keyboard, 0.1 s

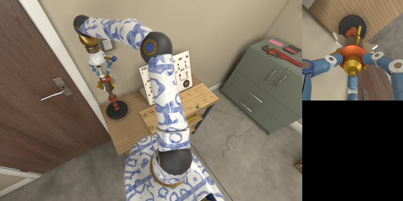R -257 499 531, 0 100 0, -68 0 -73, 37, tips 0 -27 146, 23 13 146, -23 13 146. Base. Head -29 54. Camera 867, 0 81 58, 100 0 0

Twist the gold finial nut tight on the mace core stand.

> q13
